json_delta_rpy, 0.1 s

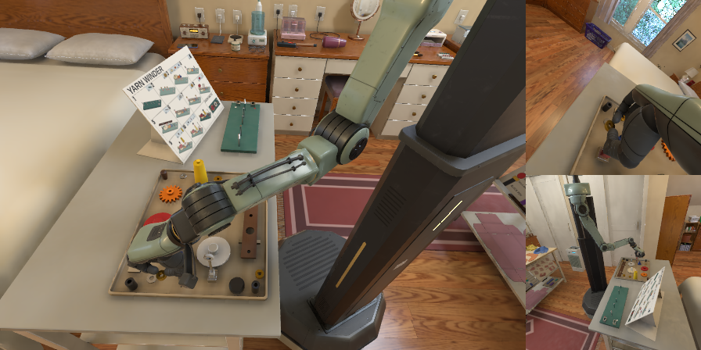R 26 592 68, 0 0 -100, 55 84 0, 4, tips 22 39 128, 24 72 130, 8 53 80, -13 50 71. Base. Camera -282 526 630, 62 -35 -70, -45 -89 5

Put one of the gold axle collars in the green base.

{"arm": {"position": {"x": 10.4, "y": -8.8, "z": 10.3}, "rotation": {"roll": 0.1, "pitch": 0.0, "yaw": -0.5}, "grip": 0.00}}
